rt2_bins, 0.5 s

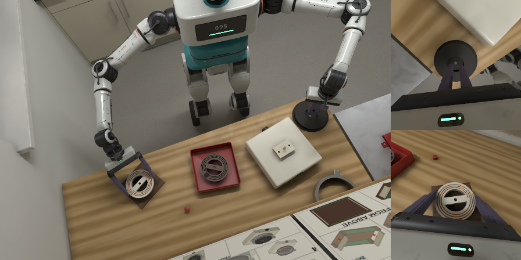R 638 -466 40, 64 27 -72, 39 -92 0, 123. L 465 348 50, 0 0 -100, -39 -92 0, 18. Base. Camera 899 -142 1181, -37 -3 -93, 17 98 -10

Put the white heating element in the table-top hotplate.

0 127 168 170 128 127 122 30 128 128 128 128 128 128 219 128 128 128
